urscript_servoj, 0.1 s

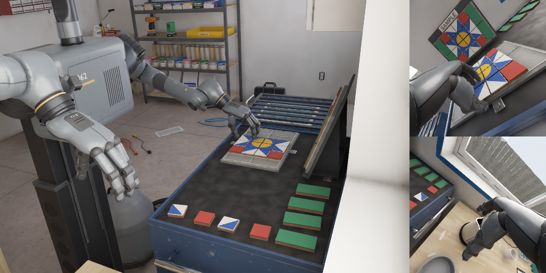R joints 55 138 -56 130 -67 42 -165, 418 -332 272, 0 0 -100, 100 0 0, 96, tips 17 -13 122, 29 106 123, 6 107 125, -18 107 121. L joints -45 54 7 134 20 -34 34, 405 401 33, 24 3 -97, -97 1 -24, 54, tips 17 -11 124, 27 -82 125, 6 -82 125, -13 -40 62. Torso joints 781. Base. Camera 844 -728 597, -43 80 -42, 89 45 -7
servoj([0.9625, 2.4099, -0.9775, 2.2743, -1.1701, 0.7311, -2.8780]) # right
rq_move(0) # right
set_thumb([0.017, -0.013, 0.122]) # right
set_index([0.029, 0.106, 0.123]) # right
set_middle([0.006, 0.107, 0.125]) # right
set_ring([-0.018, 0.107, 0.121]) # right
servoj([-0.7898, 0.9453, 0.1300, 2.3389, 0.3419, -0.5941, 0.5860]) # left
rq_move(111) # left
set_thumb([0.017, -0.011, 0.124]) # left
set_index([0.027, -0.082, 0.125]) # left
set_middle([0.006, -0.082, 0.125]) # left
set_ring([-0.013, -0.040, 0.062]) # left
set_torso([0.781])
set_base([0.000, 0.000, 0.0000])

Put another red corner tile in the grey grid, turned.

servoj([-0.7951, 0.9519, 0.1409, 2.3476, 0.3506, -0.5994, 0.5881]) # left
rq_move(110) # left
set_index([0.026, -0.082, 0.125]) # left
set_ring([-0.013, -0.040, 0.066]) # left
set_base([0.000, 0.000, -0.0003])
